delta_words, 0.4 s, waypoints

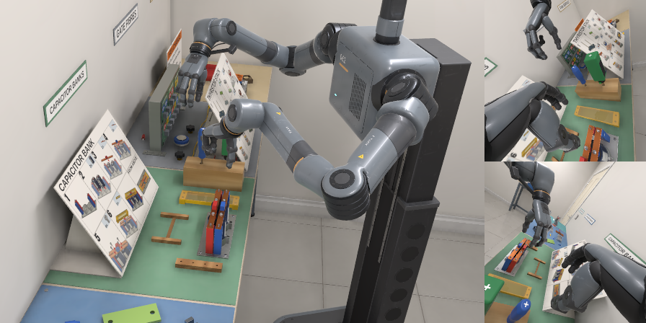R -102 756 1573, -7 98 -21, -34 -21 -92, 59, tips 17 9 124, 27 84 125, 6 84 125, -13 40 66. L -11 831 1376, -1 100 5, 65 5 -76, 65, tips 17 -8 124, 27 -90 125, 6 -90 125, -13 -40 66. Base. Camera 1056, 3 52 85, 100 -6 0

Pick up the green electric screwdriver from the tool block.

R left 1 up 1 tipaway 0 open 1t500499500i500500500m500500500r500500500 L right 12 up 38 away 89 tipaway 4 cw 21 tipleft 2 close 3t499500500i500504500m500503500r500500500 B500500500
